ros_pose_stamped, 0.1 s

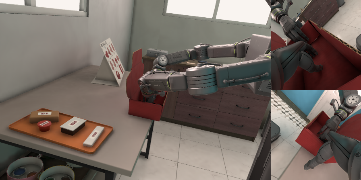R 540 -105 842, 0 0 -100, 0 100 0, 81, tips 13 -10 103, 17 81 106, 3 90 105, -10 90 102, -23 87 86. L 543 39 815, 1 -1 -100, 2 100 -1, 38, tips 12 -16 104, 18 -64 105, 3 -68 105, -10 -68 102, -23 -69 92. Base. Camera 407 1018 1261, 21 -92 -34, -96 -26 12
right_pose: {position: {x: 0.5397, y: -0.1047, z: 0.8416}, orientation: {x: -0.002, y: 1.000, z: 0.002, w: 0.001}}
right_gripper: {position: 0.0806}
right_thumb: {thumb_x: 0.0133, thumb_y: -0.0103, thumb_z: 0.1032}
right_index: {index_x: 0.0175, index_y: 0.0810, index_z: 0.1064}
right_middle: {middle_x: 0.0033, middle_y: 0.0899, middle_z: 0.1052}
right_ring: {ring_x: -0.0104, ring_y: 0.0900, ring_z: 0.1020}
right_little: {little_x: -0.0229, little_y: 0.0867, little_z: 0.0864}
left_pose: {position: {x: 0.5428, y: 0.0390, z: 0.8150}, orientation: {x: 0.008, y: 1.000, z: -0.004, w: 0.006}}
left_gripper: {position: 0.0380}
left_thumb: {thumb_x: 0.0124, thumb_y: -0.0155, thumb_z: 0.1043}
left_index: {index_x: 0.0180, index_y: -0.0640, index_z: 0.1053}
left_middle: {middle_x: 0.0034, middle_y: -0.0682, middle_z: 0.1055}
left_ring: {ring_x: -0.0102, ring_y: -0.0676, ring_z: 0.1023}
left_little: {little_x: -0.0234, little_y: -0.0694, little_z: 0.0918}
base: {forward: 0.0000, left: 0.0000, turn_left: 0.000}

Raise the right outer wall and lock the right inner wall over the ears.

right_pose: {position: {x: 0.5414, y: -0.1047, z: 0.8403}, orientation: {x: -0.002, y: 1.000, z: 0.002, w: 0.000}}
right_gripper: {position: 0.0796}
right_thumb: {thumb_x: 0.0123, thumb_y: -0.0083, thumb_z: 0.1042}
right_index: {index_x: 0.0175, index_y: 0.0771, index_z: 0.1075}
right_middle: {middle_x: 0.0033, middle_y: 0.0889, middle_z: 0.1052}
right_ring: {ring_x: -0.0104, ring_y: 0.0899, ring_z: 0.1017}
right_little: {little_x: -0.0239, little_y: 0.0857, little_z: 0.0874}
left_pose: {position: {x: 0.5416, y: 0.0426, z: 0.7997}, orientation: {x: 0.009, y: 1.000, z: 0.000, w: 0.002}}
left_gripper: {position: 0.0414}
left_thumb: {thumb_x: 0.0134, thumb_y: -0.0105, thumb_z: 0.1053}
left_index: {index_x: 0.0179, index_y: -0.0677, index_z: 0.1052}
left_middle: {middle_x: 0.0032, middle_y: -0.0625, middle_z: 0.1059}
left_ring: {ring_x: -0.0102, ring_y: -0.0674, ring_z: 0.1023}
left_little: {little_x: -0.0226, little_y: -0.0700, little_z: 0.0917}
base: {forward: 0.0000, left: 0.0001, turn_left: 0.000}
